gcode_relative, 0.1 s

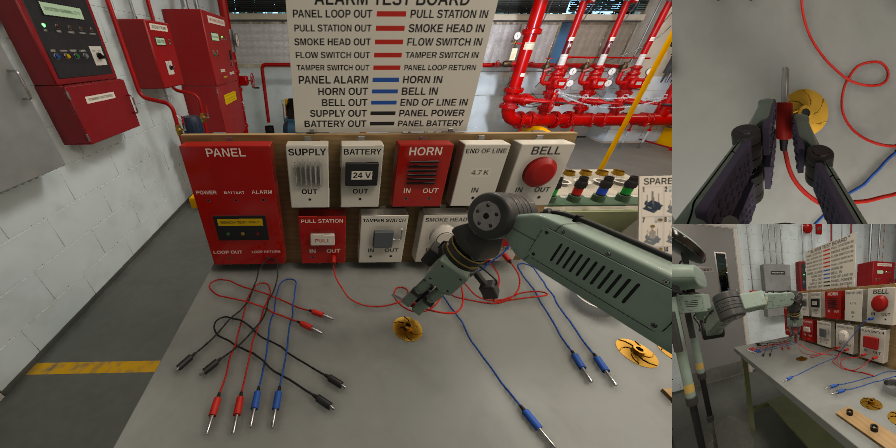R 669 -45 137, 12 35 -93, 94 -34 0, 13. Base. Camera 243 21 568, 82 20 -53, 24 -97 0

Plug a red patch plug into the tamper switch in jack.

G91 G1 X13.7 Y12.1 Z-5.9 A-0.2 B-0.1 C-9.2 S0.0
